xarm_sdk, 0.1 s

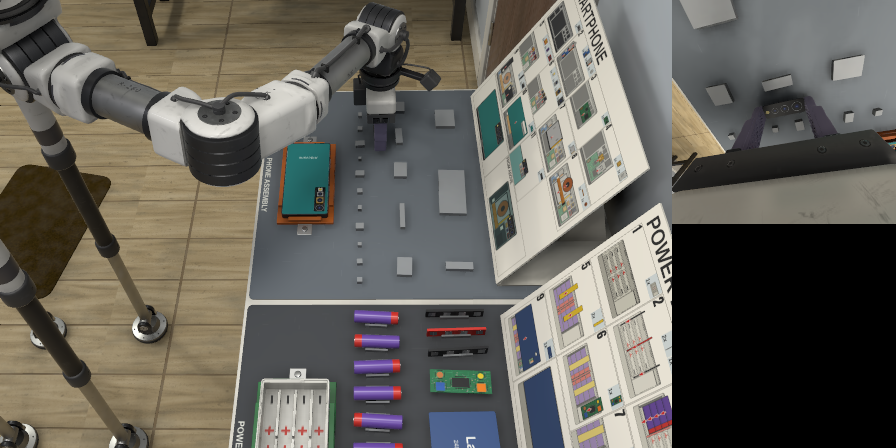R 749 90 18, 0 0 -100, 0 -100 0, 55. Base. Camera 705 -830 936, -3 61 -79, 100 0 -4
arm.set_servo_cartesian([749.4, 90.5, 18.2, 180.0, -0.1, -0.2])
arm.set_gripper_position(427)
base.move(0.0, 0.0, 0.0)

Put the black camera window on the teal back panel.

arm.set_servo_cartesian([733.9, 68.3, 34.7, 180.0, -0.1, -0.2])
arm.set_gripper_position(397)
